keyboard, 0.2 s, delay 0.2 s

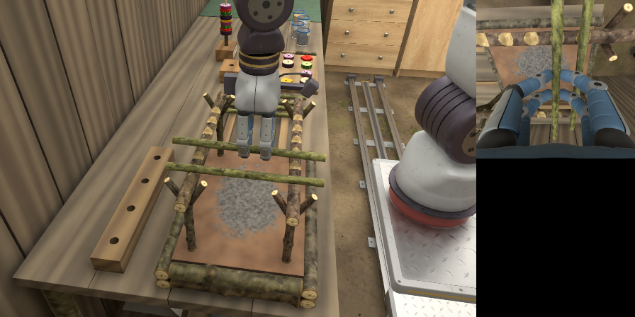R 33 394 532, 1 100 1, -15 1 -99, 8, tips 19 -11 146, 18 13 146, -18 12 146, -18 -13 146. Camera 1435, 0 62 79, 100 0 0

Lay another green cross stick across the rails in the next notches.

> f2 x8
